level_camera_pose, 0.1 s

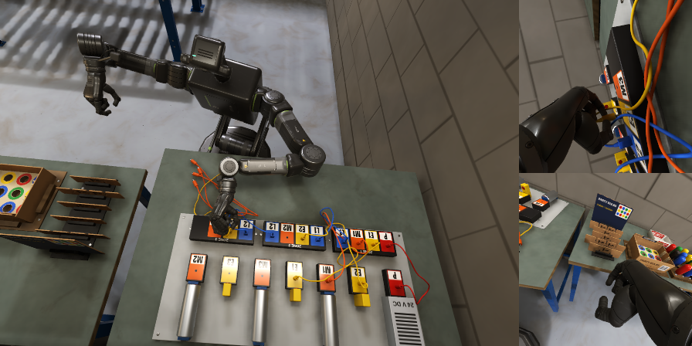R -496 757 655, 24 97 -9, -33 0 -94, 12, tips 18 27 106, 17 66 108, 7 43 74, -10 40 66, -21 39 59. L -30 849 221, 53 49 -69, 77 6 63, 1, tips 17 -35 107, 18 -56 109, 7 -45 63, -10 -43 56, -22 -42 51. Base. Camera 1742, 7 88 47, 100 -8 0
R376689414524597491467500406012t500500500i500500500m500500500r500500500l500500500 L492712305553549431577506563001t500500500i500500500m500500500r500500500l500500500 B500500500

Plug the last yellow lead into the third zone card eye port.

R376689414524597491467500406013l500500499 L492713305553549431577506563000t503476484i506524481
